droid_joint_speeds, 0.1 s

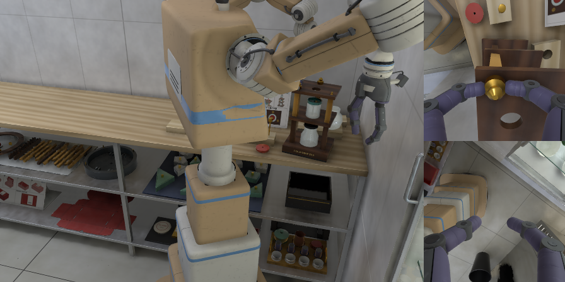R joints 148 54 -123 137 -78 33 -105, 265 -332 420, 0 0 -100, 3 -100 0, 33, tips 0 -25 146, 0 24 147. L joints 111 30 -125 93 -65 17 23, 425 283 284, 0 0 -100, 62 78 0, 20, tips 0 20 130, 0 -17 130. Torso joints 646. Base. Camera -281 -981 838, 23 84 -49, 96 -26 0

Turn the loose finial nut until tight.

[-0.02, 0.00, -0.01, 0.00, 0.01, -0.02, 0.00, 0.74, 0.000, 0.000, 0.000, 0.000, 0.000, 0.000, -0.06, 0.00, 0.08, -0.09, -0.09, 0.02, -2.23, 0.96, 0.000, 0.000, 0.000, 0.000, 0.000, 0.000, 0.005, 0.000, 0.000, 0.00]
